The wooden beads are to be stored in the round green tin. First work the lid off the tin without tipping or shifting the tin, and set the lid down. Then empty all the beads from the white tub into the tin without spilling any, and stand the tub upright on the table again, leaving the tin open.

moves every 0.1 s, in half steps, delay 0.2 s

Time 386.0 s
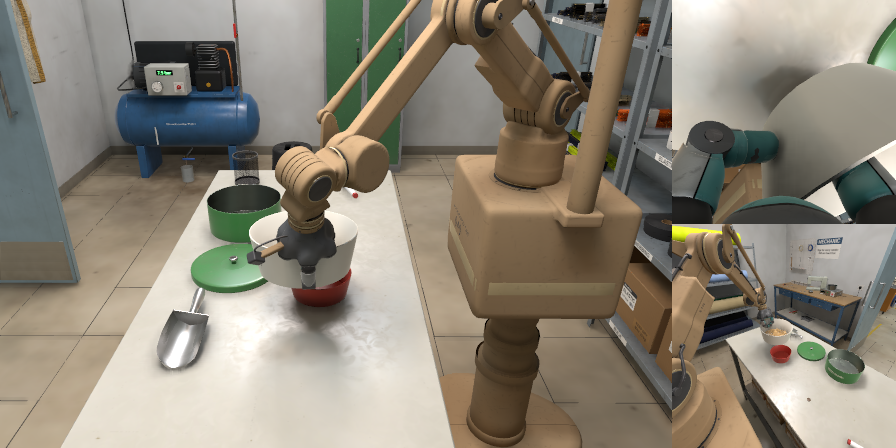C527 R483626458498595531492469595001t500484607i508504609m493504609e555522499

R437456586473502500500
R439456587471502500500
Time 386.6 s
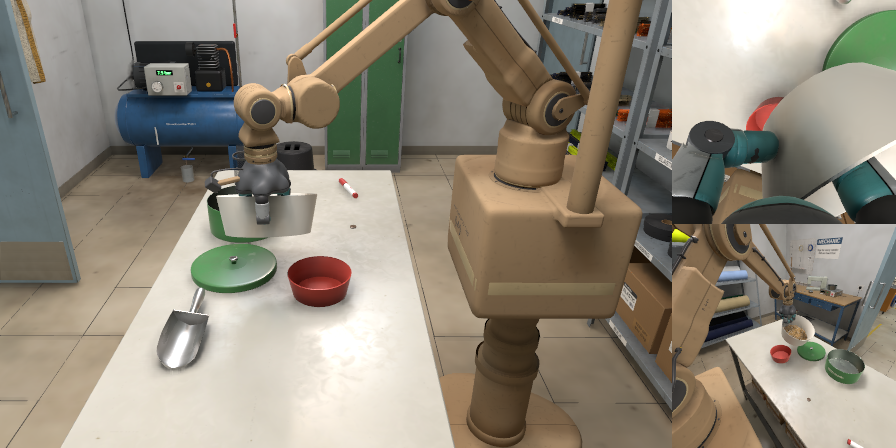C527 R462613486500600499496501600001t500484607i508504609m493504609e551513521

R444468596469504499500
R445472596469502499500
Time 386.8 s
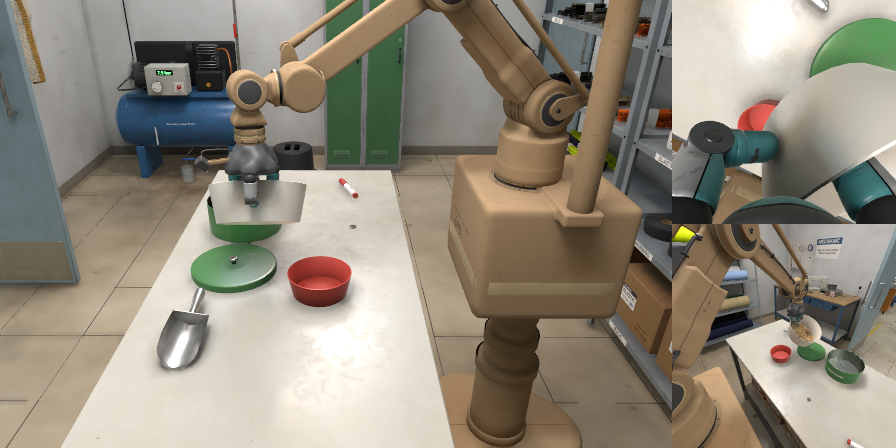C527 R458610493500599490497510599001t500484607i508504609m493504609e550512528

R450476595469502501500
R455480588471504502500
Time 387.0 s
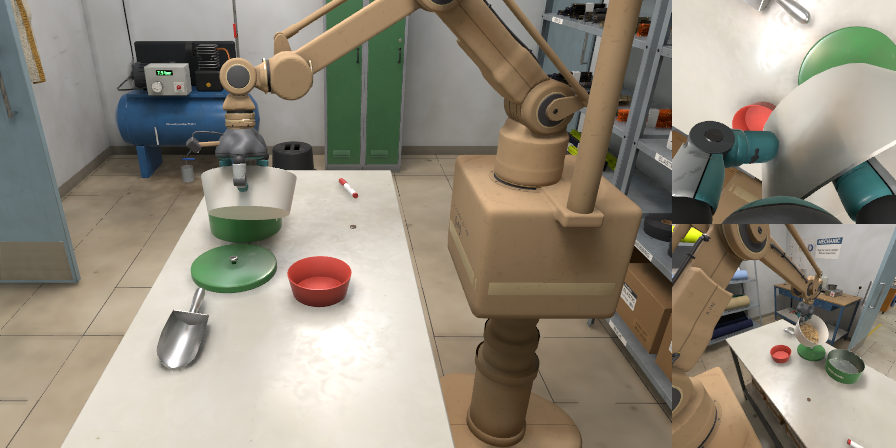C527 R450606506501597475499525597001t500484607i508504609m493504609e547513535

R465482572477504501500
R476486552484502500500
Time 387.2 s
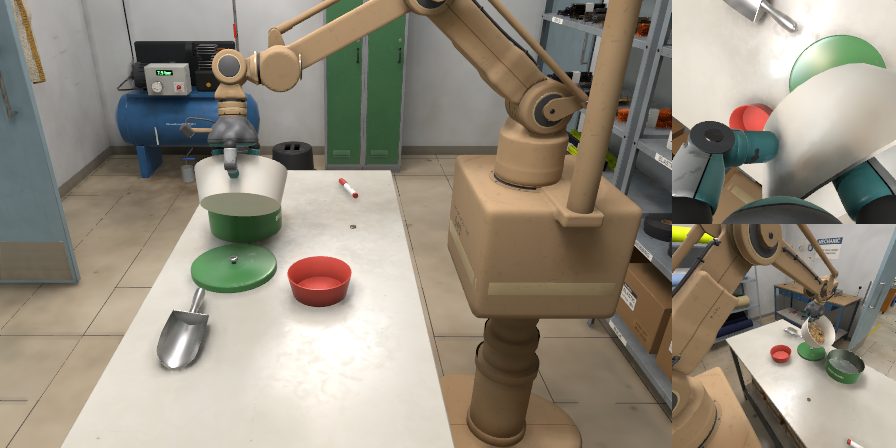C527 R446604514501594467499533594001t500484607i508504609m493504609e545515542

R488492528
hold
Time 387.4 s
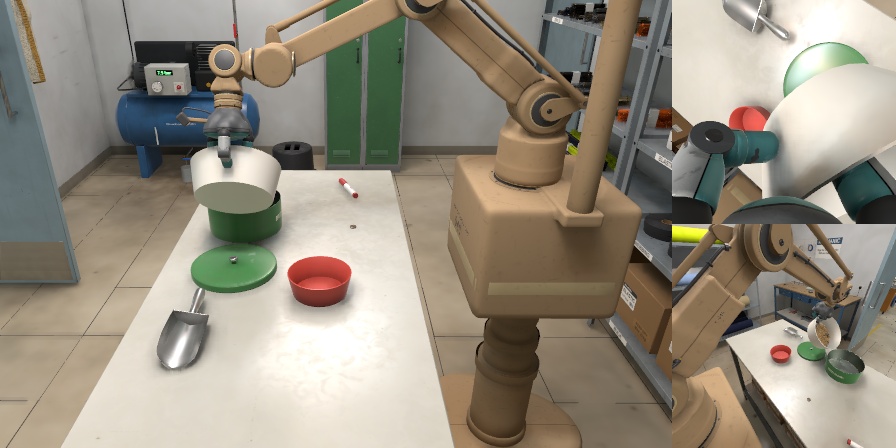C527 R440602525500589455500545589001t500484607i508504609m493504609e542518547

hold
hold
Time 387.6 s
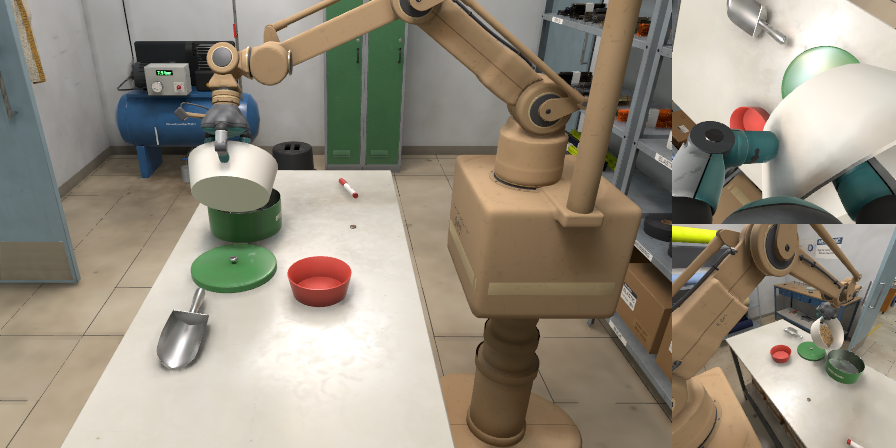C527 R439601528499587452501548587001t500484607i508504609m493504609e541520549

hold
hold
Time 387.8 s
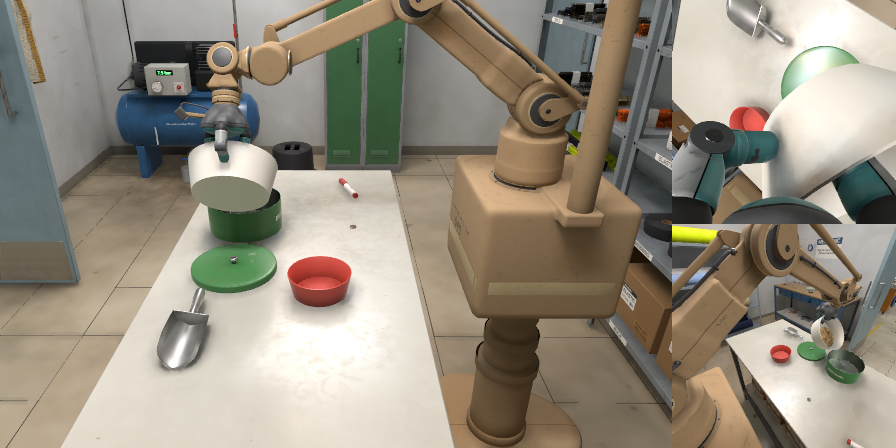C527 R439601528499588452501548588001t500484607i508504609m493504609e541520549

hold
hold
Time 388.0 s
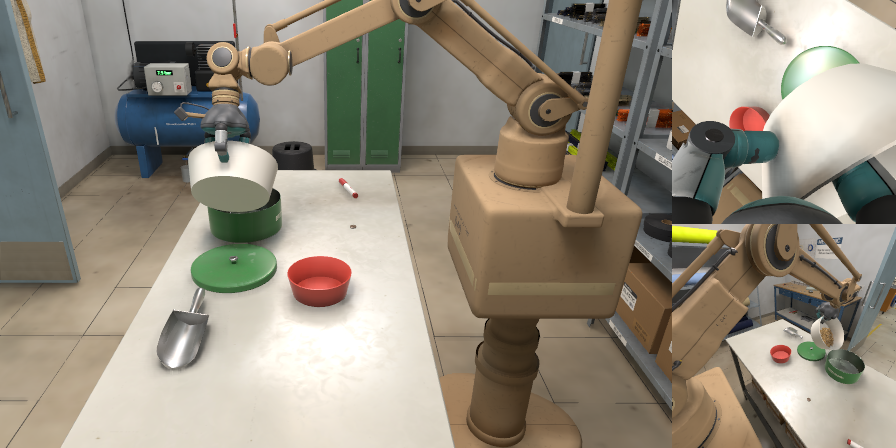C527 R439601528499588452501548588001t500484607i508504609m493504609e541520549

hold
hold
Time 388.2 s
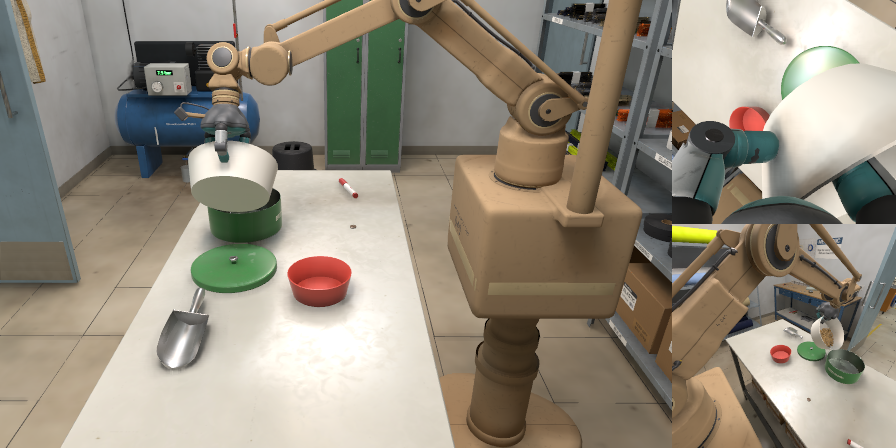C527 R439601528499588452501548588001t500484607i508504609m493504609e541520549

hold
hold
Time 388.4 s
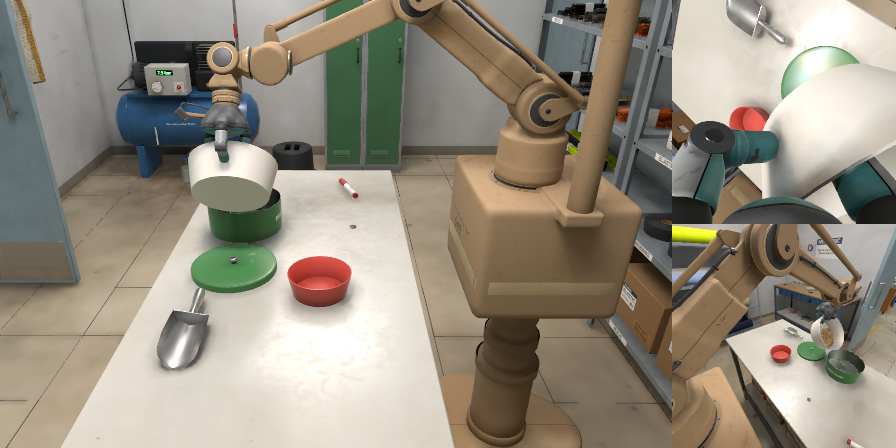C527 R439601528499588452501548588001t500484607i508504609m493504609e541520549

hold
hold
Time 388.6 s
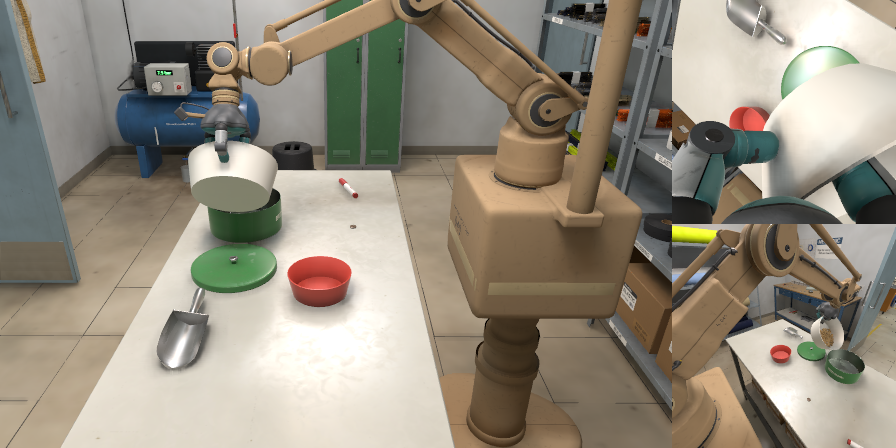C527 R439601528499588452501548588001t500484607i508504609m493504609e541520549

hold
hold
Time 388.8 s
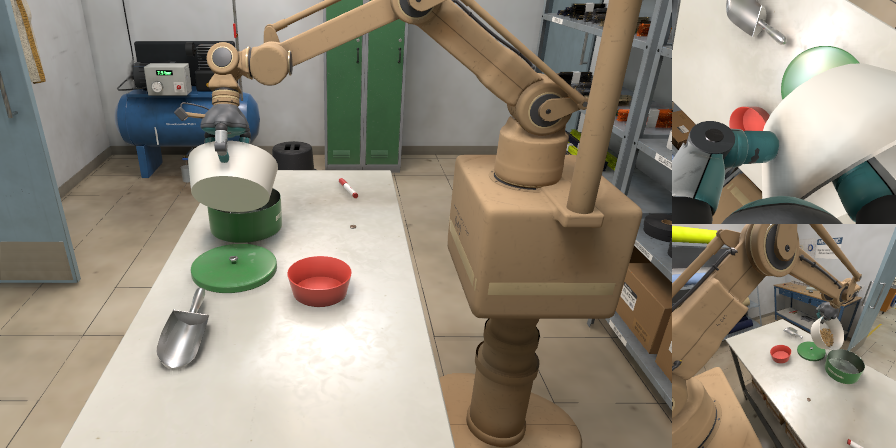C527 R439601528499588452501548588001t500484607i508504609m493504609e541520549

R496494509494504501500
R492490519487506501500
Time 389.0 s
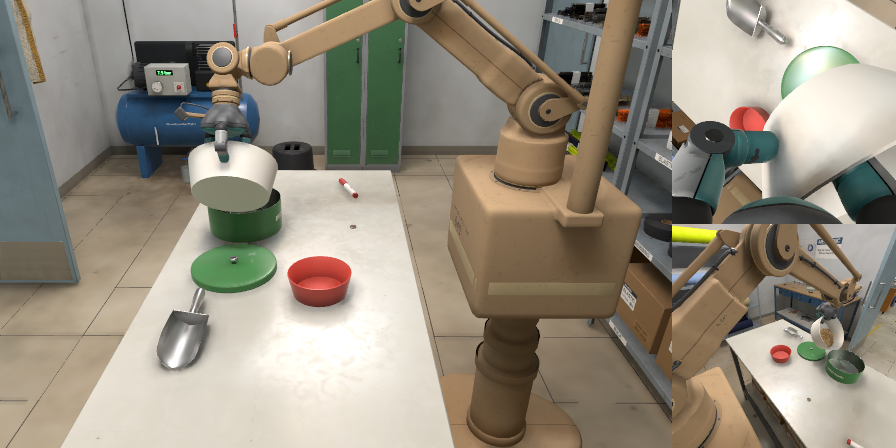C527 R439601528499588452501548588001t500484607i508504609m493504609e541520549

R487488530484510500500
R484486533479514501500
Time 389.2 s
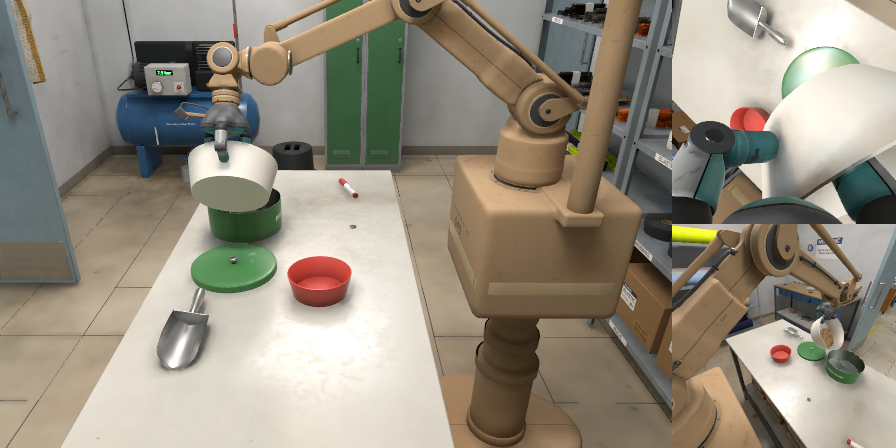C527 R438601529499587450502550587001t500484607i508504609m493504609e541520550

R481484537475514503500
R481484539475514503500
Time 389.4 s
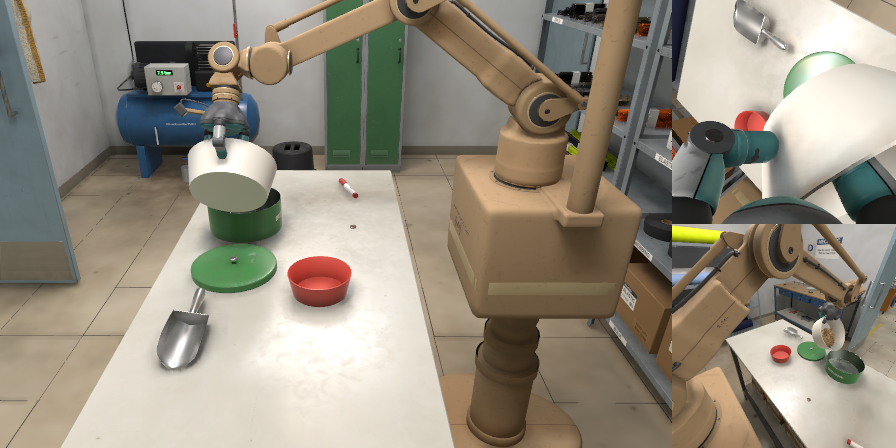C527 R437600531497584446503554584001t500484607i508504609m493504609e540521552

R485486538475514503500
R490488535476512505500
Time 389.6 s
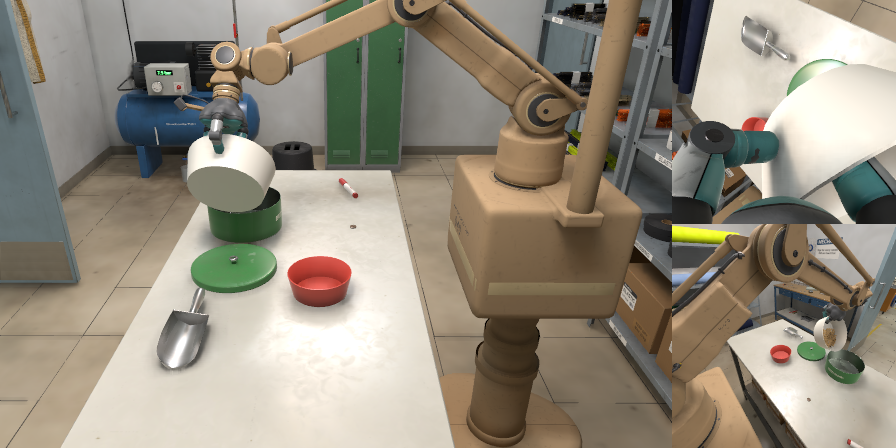C527 R435598535493578437508563577001t500484607i508504609m493504609e540522555

R496490536478510505500
R498490534478510505500
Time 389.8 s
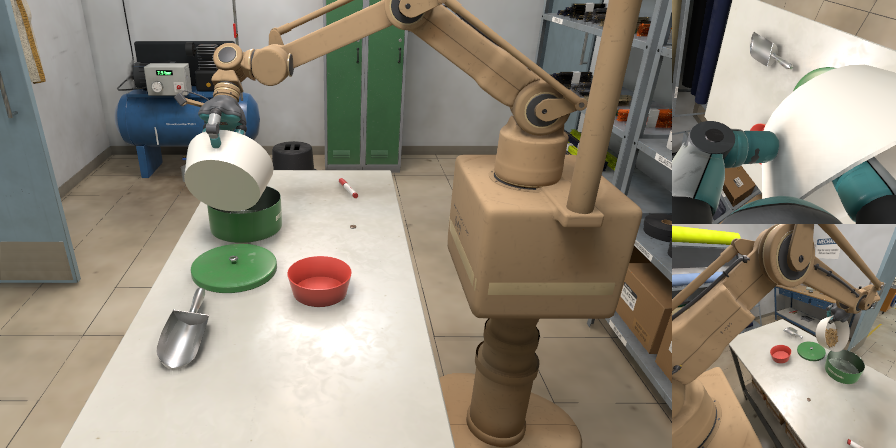C527 R433597539489571431512570570001t500484607i508504609m493504609e539524559

R496492534478510505500
R496494534478510505500
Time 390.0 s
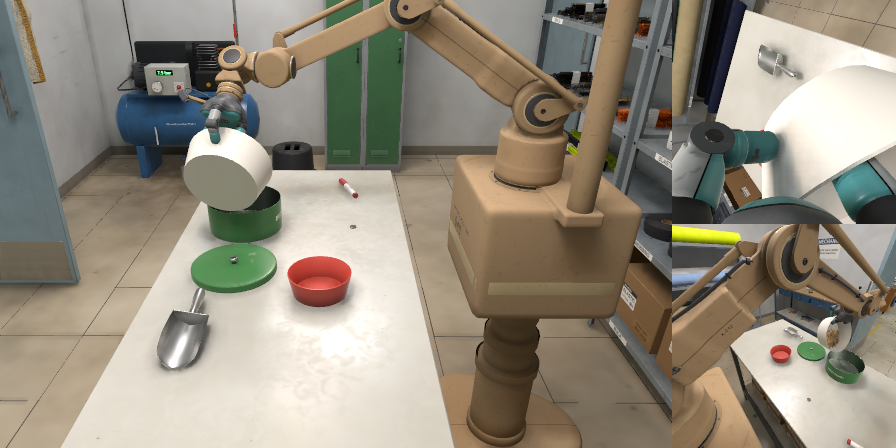C527 R432596543485565426513576564001t500484607i508504609m493504609e539525562

R499494533478508505500
R501492531478506505500
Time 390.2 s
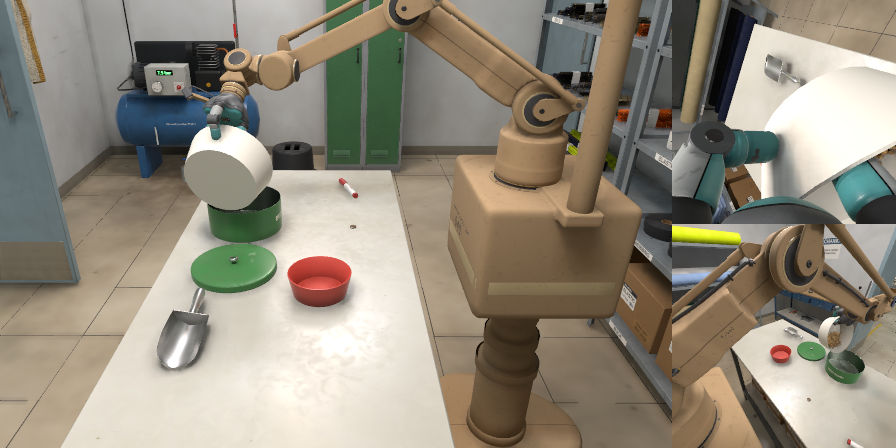C527 R432595547480559421513581557001t500484607i508504609m493504609e539525564

R504492530480506506500
R506494528482506506500
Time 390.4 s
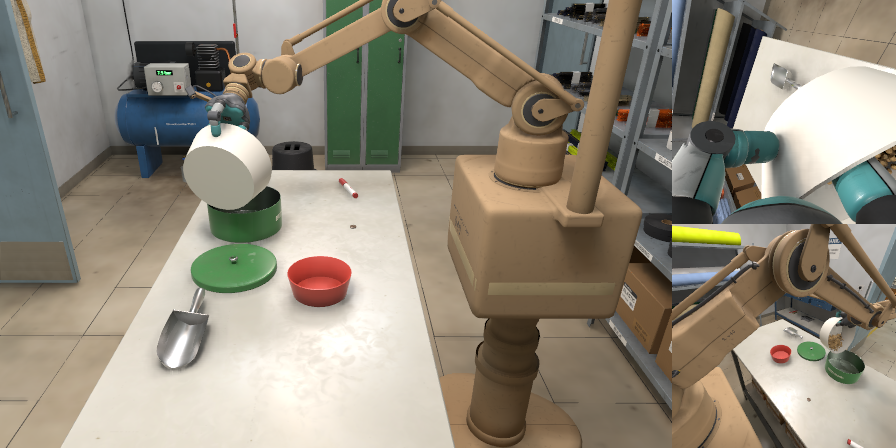C527 R431595550477551418513586550001t500484607i508504609m493504609e539527567

R506496526483504504500
R506496526483504504500
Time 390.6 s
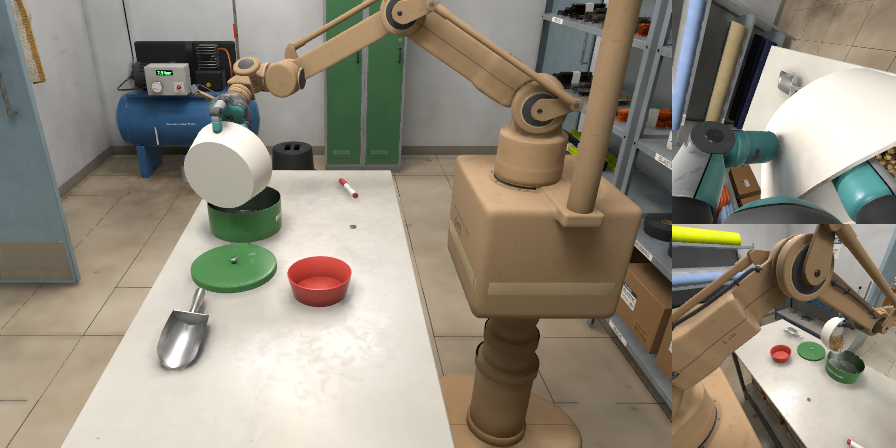C527 R431594553474546415513589544001t500484607i508504609m493504609e539528570

R506496526482504506500
R506494526482504506500
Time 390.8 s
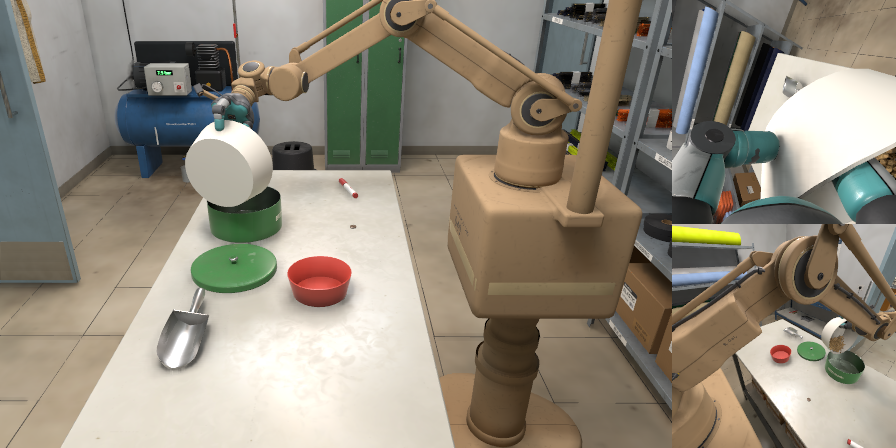C527 R432594556471538412512592537001t500484607i508504609m493504609e539529572

R506494526482504506500
R507496524482502506500
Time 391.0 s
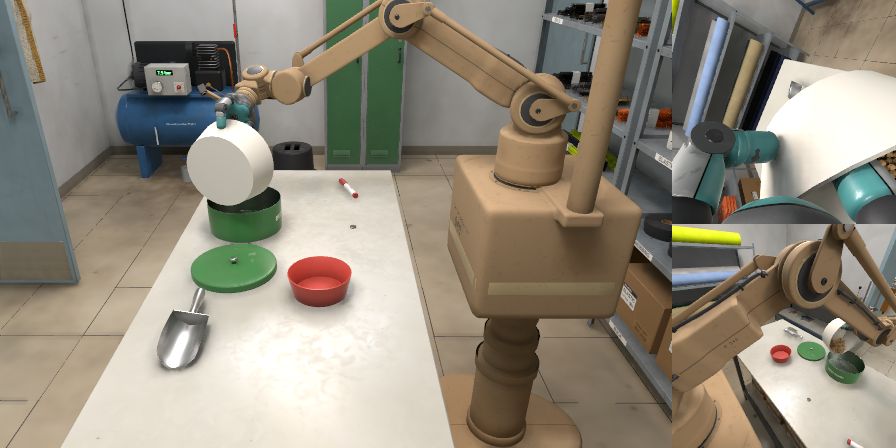C527 R433593559469532410510595530001t500484607i508504609m493504609e539531574

R508498526482502506500
R510498529480502506500
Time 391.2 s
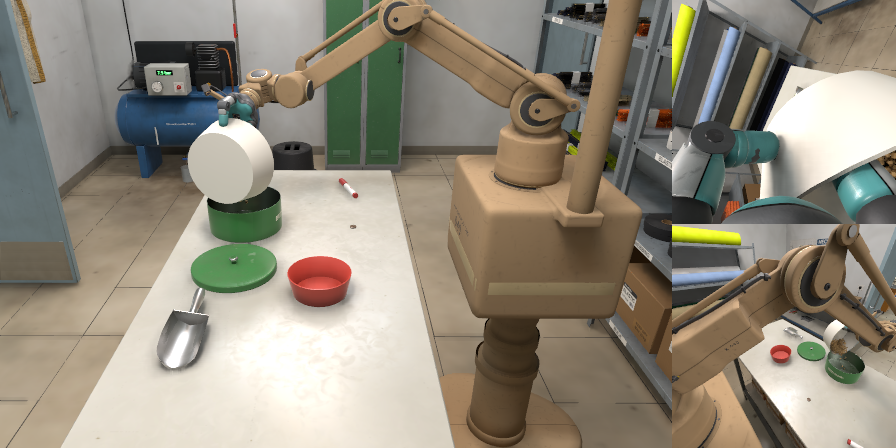C527 R433593562467525409508597524001t500484607i508504609m493504609e539532576

R510498527480500506500
R512500527482500508500
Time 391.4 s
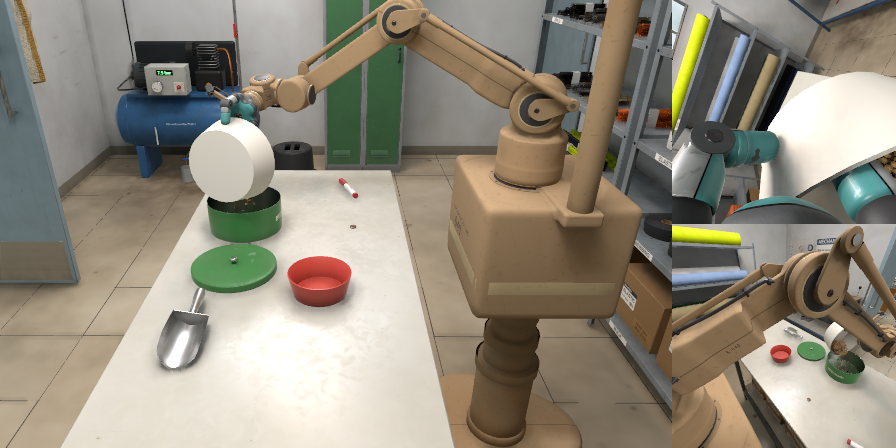C527 R434593564466520408507598519001t500484607i508504609m493504609e539534578

R512500527482500508500
R512500529482500506500
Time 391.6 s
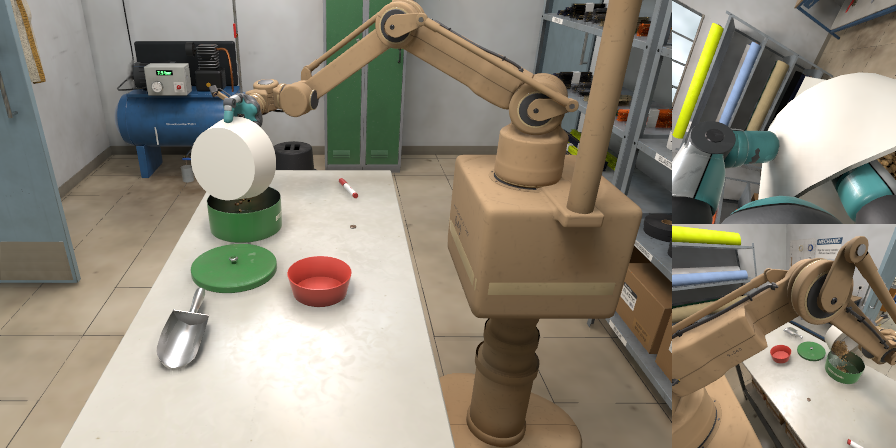C527 R435593568465511407504599510001t500484607i508504609m493504609e538537580

R510500529480500506500
R510502527480500508500
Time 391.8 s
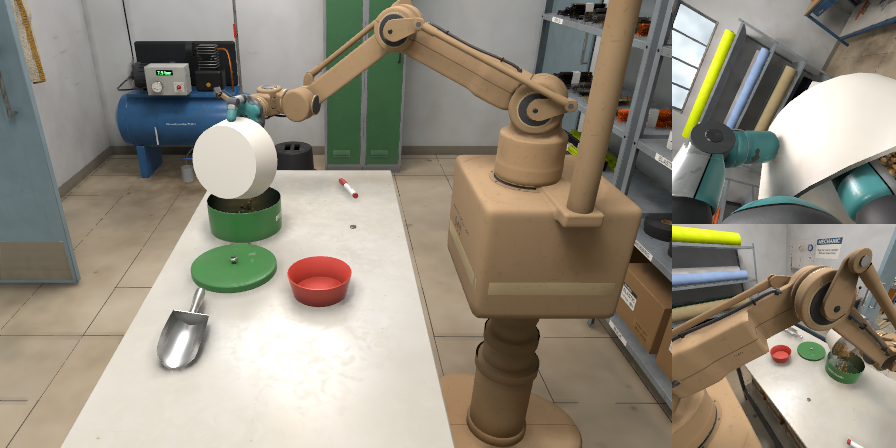C527 R436593571465504406501600504001t500484608i508504609m493504609e538539582

R512504527480500508500
R512504529480498508500
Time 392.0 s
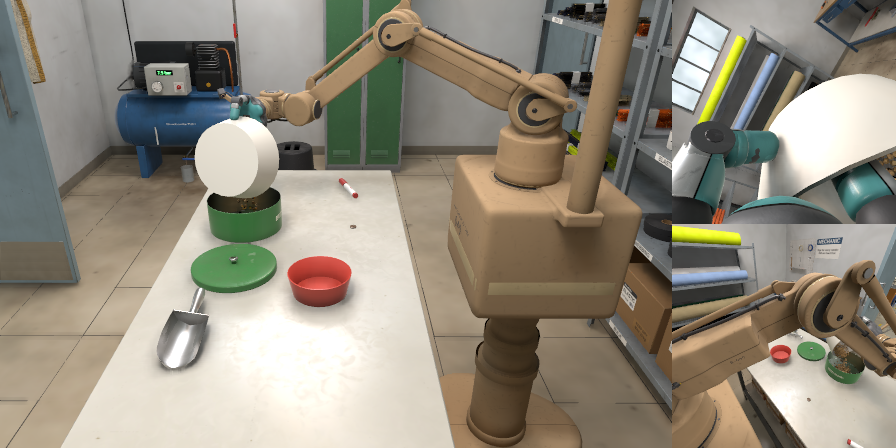C527 R437593574465497407499600497001t500484608i508504609m493504609e538542584

R512506529480498508500
R512506529480500508500
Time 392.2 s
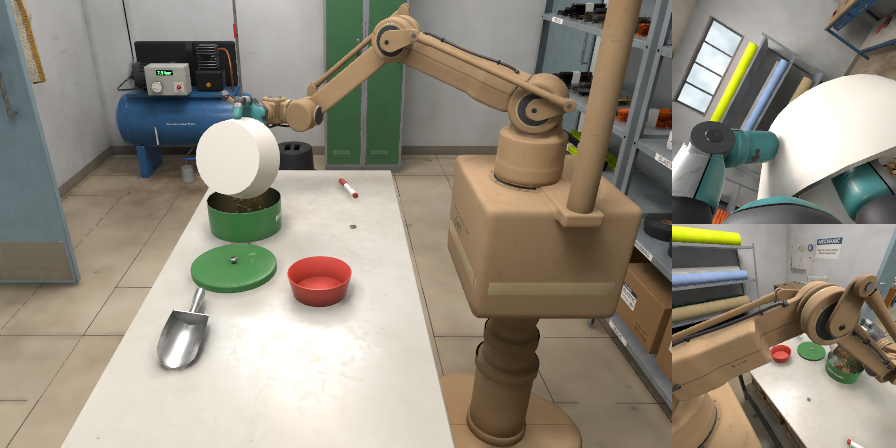C527 R438593577465489407496599489001t500484608i508504609m493504609e537546586

R511506525482500506500
R508504518487500505500
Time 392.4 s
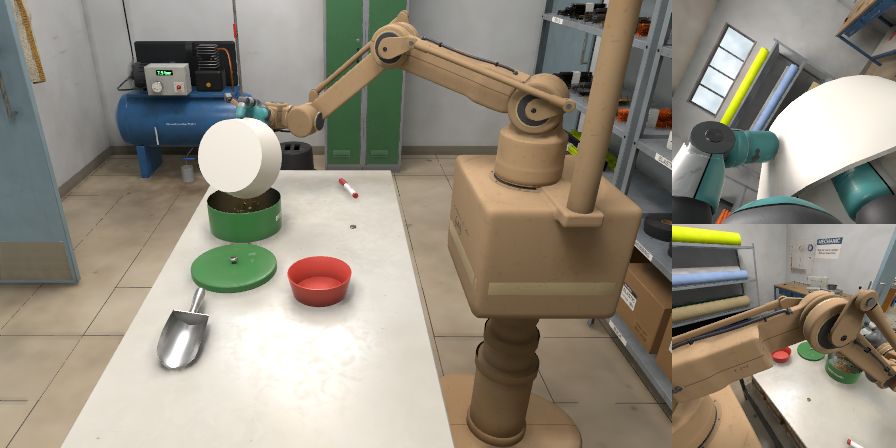C527 R440594580466481408493598482001t500484608i508504609m493504609e537550587

R504502509
hold
